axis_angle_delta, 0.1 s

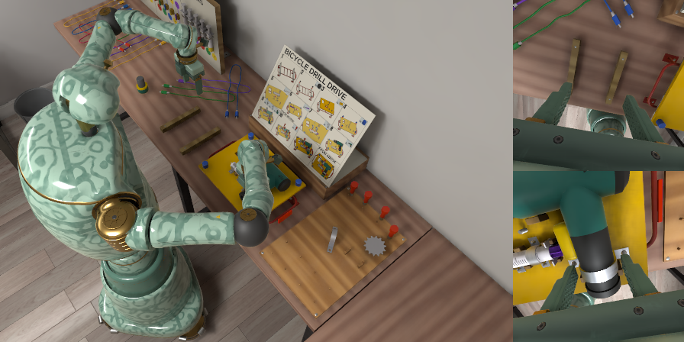R 449 -129 116, -3 0 -100, 26 -97 0, 61. L 406 301 226, 1 0 -100, 27 -96 0, 72. Base. Camera 161 -829 1349, 22 52 -83, 92 -40 0

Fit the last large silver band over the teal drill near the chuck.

right position: 1.1 -1.3 3.0; rotation: -0.16 -0.20 -0.97 4.0
left position: 0.0 0.0 0.0
base: 0.0 0.0 0.0
